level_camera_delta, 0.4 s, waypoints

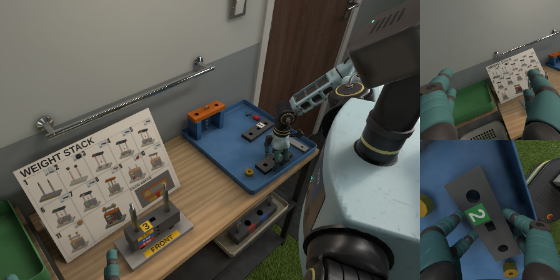R 275 851 864, -1 100 0, 24 0 -97, 53, tips 18 -43 131, 19 26 131, -19 44 131, -19 -25 131. L -194 455 209, -51 7 86, 83 32 47, 112, tips 19 66 131, 19 -66 131, -19 -66 131, -19 66 131. Base. Camera 871, 2 66 75, 100 -3 0

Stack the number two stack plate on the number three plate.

R499492500500501500482t500528495i500461480m500457489r500539480 L500500500500500500500 B500500500
